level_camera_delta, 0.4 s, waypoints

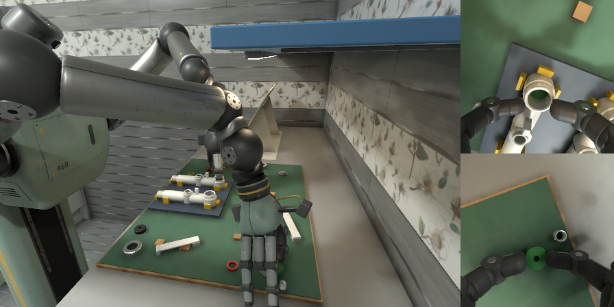R 83 373 350, 28 92 -26, -48 -10 -87, 16, tips 0 -18 129, 23 90 139, 0 15 131, -23 85 141. L -42 336 666, 0 100 0, 8 0 -100, 22, tips 0 21 129, 23 -102 129, 0 -19 131, -23 -99 132. Base. Camera 397, -1 37 93, 100 2 0

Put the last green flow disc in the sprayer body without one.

R451469573500489500485t500503498i500498500m500495497r500497502 L475498533499447500494t500499499i500500501m500503499r500497497 B500500500
